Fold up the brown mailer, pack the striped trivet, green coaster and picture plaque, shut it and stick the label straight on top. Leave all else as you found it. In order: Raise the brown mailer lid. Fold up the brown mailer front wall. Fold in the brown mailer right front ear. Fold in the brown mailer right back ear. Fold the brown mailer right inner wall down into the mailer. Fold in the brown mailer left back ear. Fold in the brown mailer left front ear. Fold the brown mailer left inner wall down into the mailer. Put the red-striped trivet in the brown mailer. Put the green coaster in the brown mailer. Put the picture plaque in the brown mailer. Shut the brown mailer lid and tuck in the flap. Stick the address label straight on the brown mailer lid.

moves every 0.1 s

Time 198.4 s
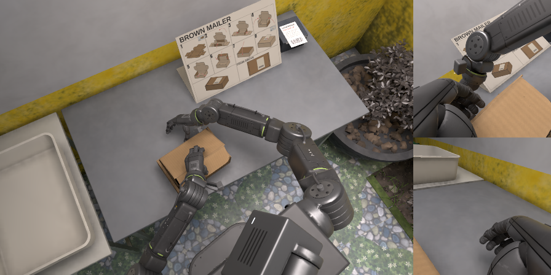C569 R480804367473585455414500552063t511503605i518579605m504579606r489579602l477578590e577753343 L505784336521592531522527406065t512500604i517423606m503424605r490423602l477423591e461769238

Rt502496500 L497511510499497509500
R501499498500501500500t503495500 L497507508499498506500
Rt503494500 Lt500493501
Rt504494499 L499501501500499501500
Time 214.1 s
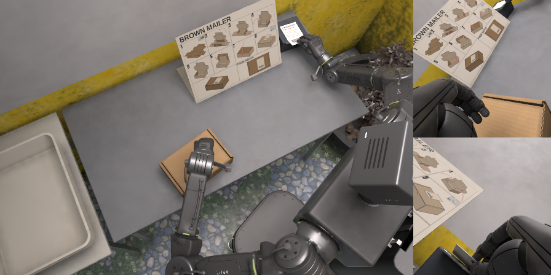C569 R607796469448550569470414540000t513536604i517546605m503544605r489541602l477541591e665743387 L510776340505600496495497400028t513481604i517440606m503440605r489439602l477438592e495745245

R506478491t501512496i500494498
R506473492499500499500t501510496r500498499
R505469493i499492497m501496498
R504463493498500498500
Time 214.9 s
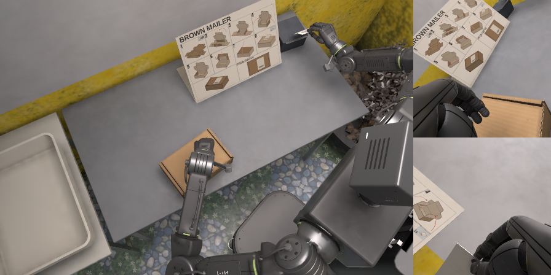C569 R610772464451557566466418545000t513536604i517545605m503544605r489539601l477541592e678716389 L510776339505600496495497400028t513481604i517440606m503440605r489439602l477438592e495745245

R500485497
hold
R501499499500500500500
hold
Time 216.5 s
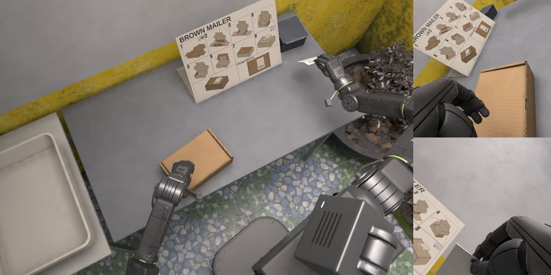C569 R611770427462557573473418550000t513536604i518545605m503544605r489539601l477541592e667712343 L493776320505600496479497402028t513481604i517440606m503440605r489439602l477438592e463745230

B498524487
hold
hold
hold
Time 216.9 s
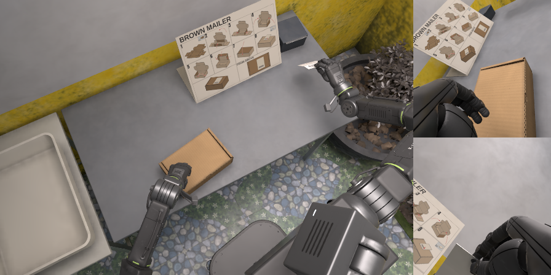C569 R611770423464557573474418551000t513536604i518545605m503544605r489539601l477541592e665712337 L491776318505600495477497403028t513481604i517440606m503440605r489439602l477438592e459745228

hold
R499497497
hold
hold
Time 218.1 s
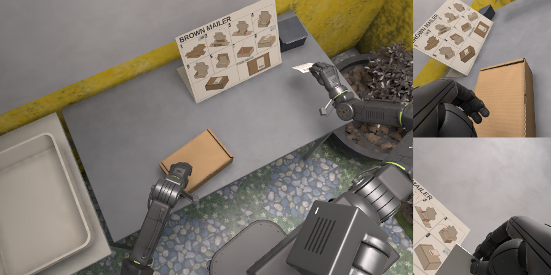C569 R604770417462557572473418551000t513536604i518545605m503544605r489539601l477541592e665712337 L491776318504600495477497403028t513481604i517440606m503440605r489439602l477438592e459745228

R448499459500493500500
R447499459500493500500
R447499459500493500500
R446499459500493500500
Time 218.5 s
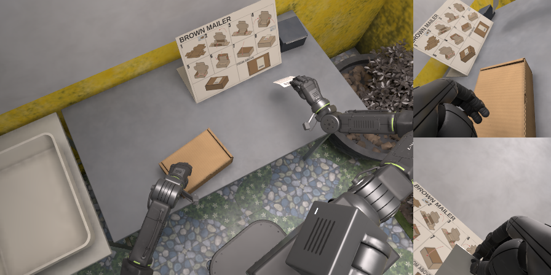C569 R584770403457558569469418549000t513536604i518545605m503544605r489539601l477541592e664717337 L491776318504600495477497403028t513481604i517440606m503440605r489439602l477438592e459745228

R446499459500492501500
R446499459500492501500
R447499458500492500500
R447498459501493500500
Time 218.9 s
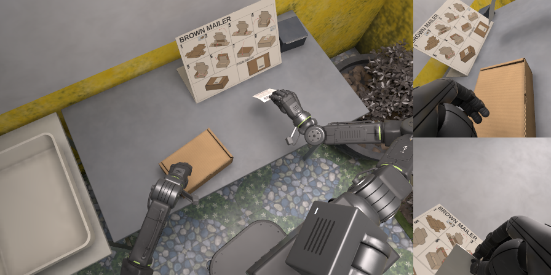C569 R565771388451558565465418546000t513536604i518545605m503544605r489539601l477541592e661728336 L491776318504600495477497403028t513481604i517440606m503440605r489439602l477438592e459745228

R447498459501493500500
R446499459500493501500
R446499458500493501500
R447499459500493500500
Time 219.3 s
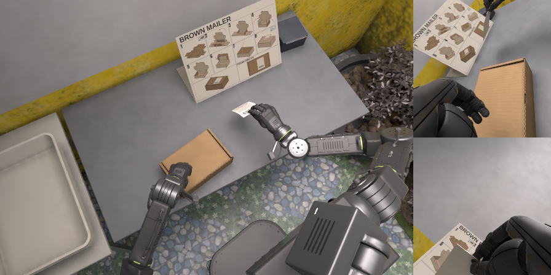C569 R546771374446557562462418543000t513536604i518545605m503544605r489539601l477541592e653743335 L491776318504600495477497403028t513481604i517440606m503440605r489439602l477438592e459745228

R447499459500492500500 L498500502
R447499459500492500500e460534498 L487503517
R447500459500493500500 L475506533
R446500459500493500500 L467509545
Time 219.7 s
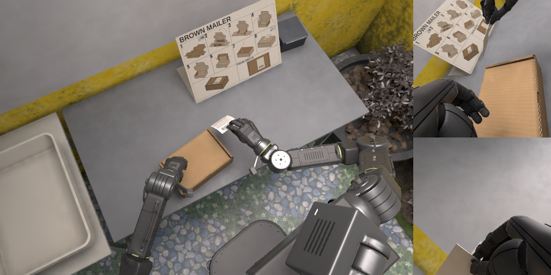C569 R526771360441557557458418540000t513536604i518545605m503544605r489539601l477541592e639756333 L485778325505600495477496403028t513481604i517440606m503440605r489439602l477438592e459745232

R447500460500493500500 L466509546
R448500460500493501500 L476506532
R451503461500493501500 L488502515501499501500
R463514469500494500500
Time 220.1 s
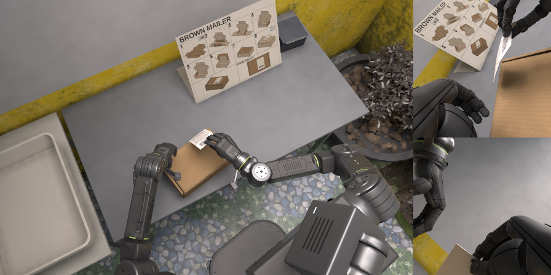C569 R508772347437557552456418536000t513536604i518545605m503544605r489539601l477541592e622766330 L478780336505600495477496403028t513481604i517440606m503440605r489439602l477438592e461745242

R477524479
R492531487500498500500
R501531491500499501500 L501499500
R507527490
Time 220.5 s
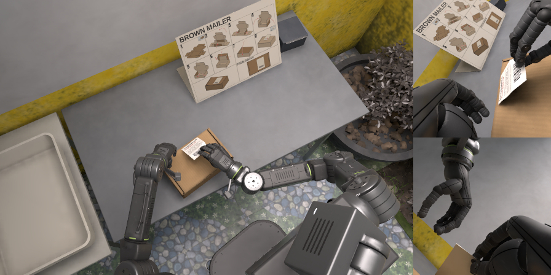C569 R504781342435557551455418535000t513536604i518545605m503544605r489539601l477541592e618770325 L477780336505600496477497403028t513481604i517440606m503440605r489439602l477438592e461745242

R509523489501500501500
R510519487501500502500
R510517487501500502500
R507511491
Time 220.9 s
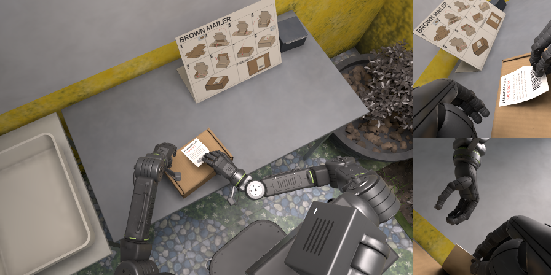C569 R507789338434555551457416534000t513536604i518545605m503544605r489539601l477541592e620772321 L477780336505600496478497403028t513481604i517440606m503440605r489439602l477438592e461745242

R504505495
hold
R501500499
hold
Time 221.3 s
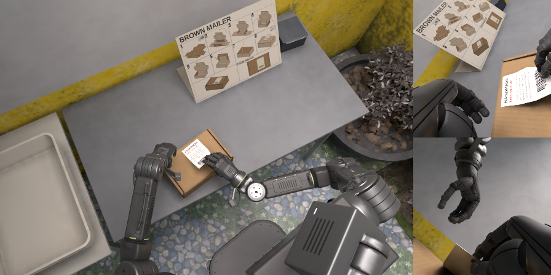C569 R508790337434555552457416534000t513536604i518545605m503544605r489539601l477541592e620772321 L477780336505600496478497403028t513481604i517440606m503440605r489439602l477438592e461745242

hold
hold
R501500500 L501499500
hold
R502500500 L502499500
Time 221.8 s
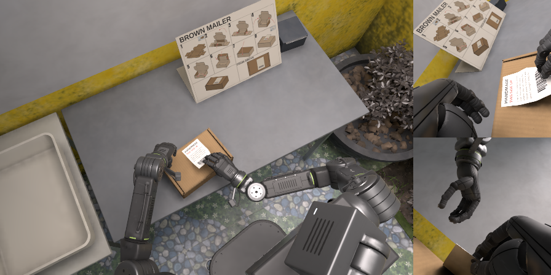C569 R508790337434555552457416534000t513536604i518545605m503544605r489539601l477541592e620772321 L477780336505600496478497403028t513481604i517440606m503440605r489439602l477438592e461745243

hold
R501499500
L501499499
hold
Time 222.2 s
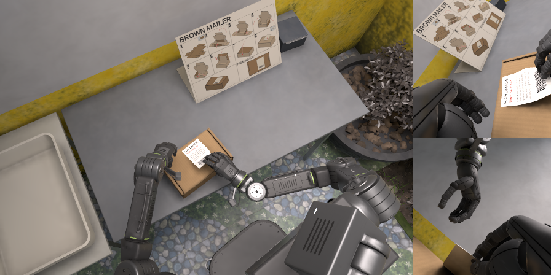C569 R508790337434555552457416534000t513536604i518545605m503544605r489539601l477541592e621772321 L478780336505600496477497403028t513481604i517440606m503440605r489439602l477438592e461745243

R501499498500501500500 L508503505
R503500496500503500500 L521510515
R504500496500504500500 L533516524
L540519528
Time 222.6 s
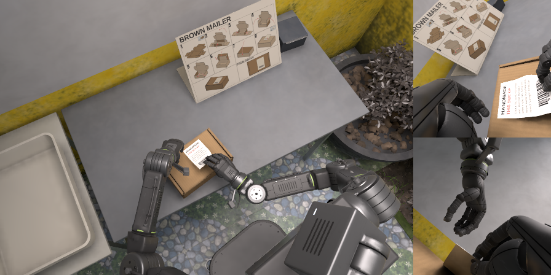C569 R509790336436555554458416535000t513536604i518545605m503544605r489539601l477541592e620773319 L485784342505600495477496403028t513481604i517440606m503440605r489439602l477438592e464747247

L539520528
R501499499 L536521525
R500499500 L527521519501499500500
R498500501 L517520511
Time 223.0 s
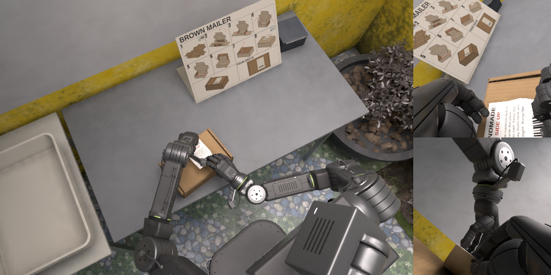C569 R509790337436555554458416536000t513536604i518545605m503544605r489539601l477541592e620773319 L497791351505600495478496403028t513481604i517440606m503440605r489439602l477438592e472751257

R498500502 L508519504
Rt499509496m500495497 L503518500
L501513499
L501508499
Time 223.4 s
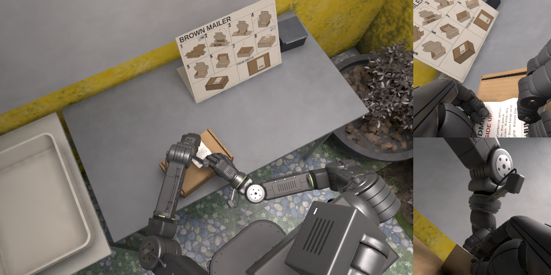C569 R508790337436555554458416536000t512536604i518545605m503544605r489539601l477541592e620773319 L498797351505600496478497402028t513481604i517440606m504441605r489439602l477438592e475753258

hold
hold
hold
Rt500505498i499497499m500498499 Lt501500501
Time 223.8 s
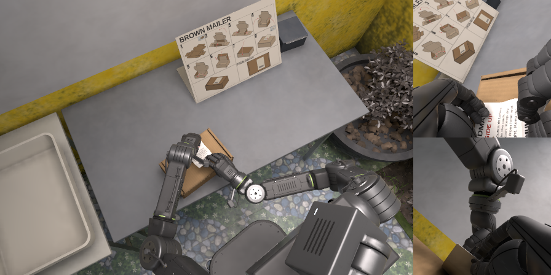C569 R508790337436555554458416536000t512535604i518545605m503543605r489539601l477541592e620773319 L498797351505600496478497402028t512481604i517440606m504441605r489439602l477438592e475753258

Rt501500500i500499500m500500501
Rt500499500i500501500m500501500r500501500l500501500 Lm500498501
Rt500499500i500502500m500502500r500502500l500502500
Rt500499500i500503500m500503500r500503500l500503500
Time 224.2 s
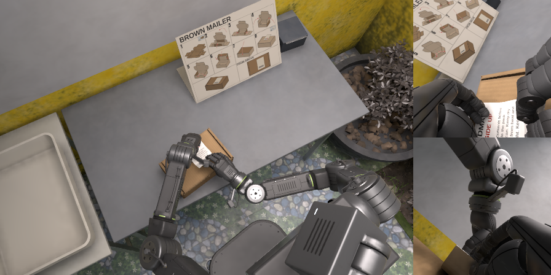C569 R508790337436555554458416535001t512532605i518546605m503545605r489540601l477542591e620773319 L498797351505600496478497402028t512481605i517440606m504441605r489439602l477438592e475753258

Rt500499499i500504500m500504500r500504500l500504500 Li500500499
Rt500492499i500508500m500509500r500513501l500512500
Rt500491499i500506500
Rt500492499r500509501 Lm499497501
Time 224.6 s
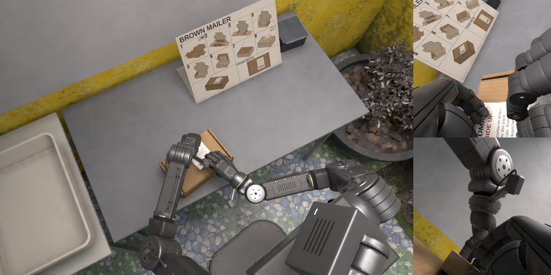C569 R508790337436555554458416535017t513524604i518554605m503553605r489552602l477553592e620773319 L498797351505600496478497402028t513481605i517440605m504441605r489439602l477438592e475753258

Rt500495499r500504500l500505500 Lm499497502
hold
Rt499500500 Li500500501
Rt500502500 Lm500496502
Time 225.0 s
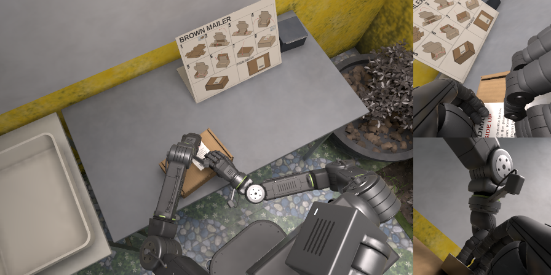C569 R508790337436555554458416535021t513520604i518554605m503554605r489555602l477557592e620773319 L498797351505600497478498402028t512481605i517440605m503441605r489439602l477438592e475753258

hold
Rt500503500
Lt501499500
Rt499503501 Lt501499499m500495502
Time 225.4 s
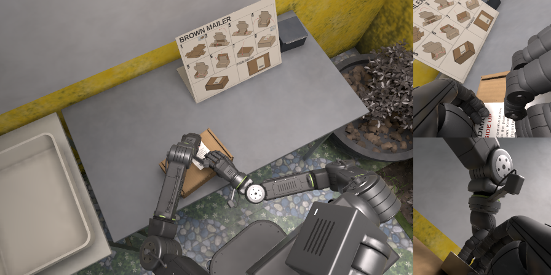C569 R508790337436555554458416535019t513523604i518554605m503554605r489555602l477557592e620773319 L498797351505600497478498402028t512481605i517440606m503441605r489439602l477438592e475753258

hold
R501500498 Li500500499
R503500495t500502500 Lt500501500
R507499491t500501500 Lm500495502
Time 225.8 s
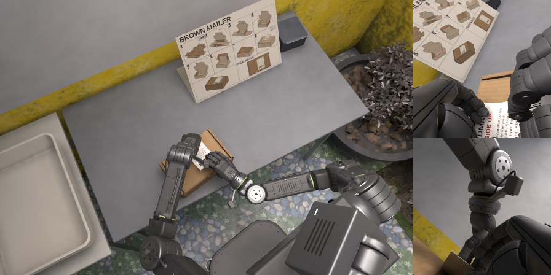C569 R509790336436555554458416536017t512525605i518554605m503554605r489555602l477557592e620773319 L498797351505600497478498402027t513480604i517441605m503441605r489439602l477438592e475753258

R511499486 Lm500494502
R517499479e512499495
R521499472 Lt499500501
R519508472500503500500t501500499
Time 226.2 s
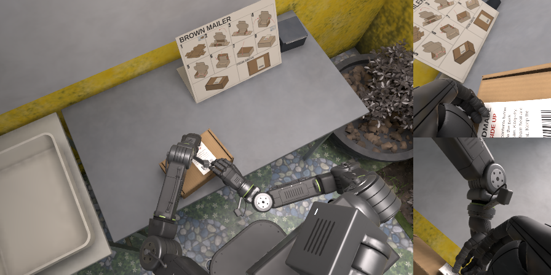C569 R515790328436555554458416535016t512525605i518554605m503554605r489555602l477557592e624773317 L498797351505600497478498402028t513481605i517440605m503440605r489439602l477438592e475753257

R513523477499509499500
R506536482499513499500t500499500 L500502499499500500500i500500501
R501543486499516498500 Lm500495503
R497537492499513498500e478513467
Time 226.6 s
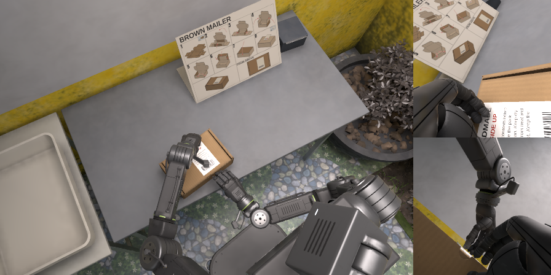C569 R517803323446556563463417543017t512524605i518554605m503554605r489555602l477557592e621777306 L498797351505600497478498402028t512481605i517440606m504440605r489439602l477438592e475753258

R494523501499509499500e483508476
R494510505e490504488 L503503495
R497504505 L508503489
L513504484
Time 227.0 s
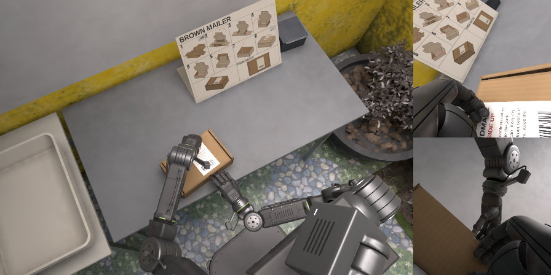C569 R515807324450557565465418545017t512524605i518554605m503554605r489555602l477557592e617780300 L499797350504600497478498402029t512481605i517440606m503438606r489439602l477438592e475753257

L516504480m500497501
L516504479m500499501
R500499500 L516504479m500501500
L516504479m501502500
